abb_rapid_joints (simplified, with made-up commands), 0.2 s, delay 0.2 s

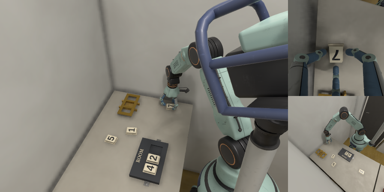R joints 35 36 99 7 39 -130, 408 -301 30, 0 0 -100, 1 100 0, 58, tips 0 -37 147, 32 19 147, -32 18 146. Torso joints 282. Base. Camera 26 543 920, 42 -61 -67, -83 -56 -2
MoveAbsJ [35.1,36.3,99.1,6.8,38.5,-129.8], v10, fine, tool0;
g_MoveTo 57.6;
Set_thumb [0.0,-36.9,146.9];
Set_index [32.0,18.6,146.9];
Set_middle [-31.7,18.0,146.4];
Set_torso [282.0];
Set_base [0.0,0.0,0.0];

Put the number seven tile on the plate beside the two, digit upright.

MoveAbsJ [35.0,37.5,99.1,7.0,37.3,-129.9], v30, fine, tool0;
g_MoveTo 33.0;
Set_thumb [0.0,-23.0,146.9];
Set_index [20.4,12.3,146.9];
Set_middle [-21.3,11.8,146.4];
